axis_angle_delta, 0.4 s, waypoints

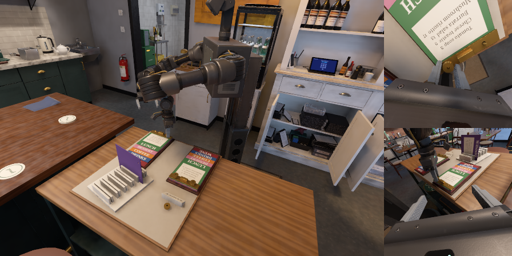R 505 -53 1004, -23 91 -36, 96 26 4, 110. L 385 146 911, 0 0 -100, 16 -99 0, 30. Base. Camera 407 1100 1546, -15 -84 -52, -99 14 6

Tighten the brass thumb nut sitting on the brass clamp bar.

right position: 0.0 0.0 0.0
left position: 0.0 0.0 0.0; rotation: 0.00 0.00 1.00 57.3
base: 0.0 0.0 0.0
